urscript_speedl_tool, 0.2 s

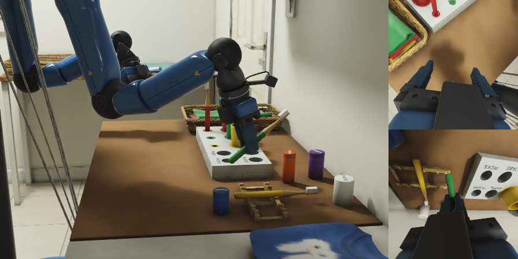R 128 342 1073, 29 95 13, -41 0 91, 14. L -152 341 1517, 40 82 -41, -71 -1 -70, 94. Base. Camera 447, 0 27 96, 100 0 0

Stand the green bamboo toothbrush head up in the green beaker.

speedl(in_tool([-0.013, 0.057, -0.030, -0.11, -0.50, -0.33]), a=5) # right
rq_move(232) # right
speedl(in_tool([0.000, 0.000, 0.000, 0.00, 0.00, 0.00]), a=5) # left
rq_move(1) # left
set_base([0.000, 0.000, 0.00])
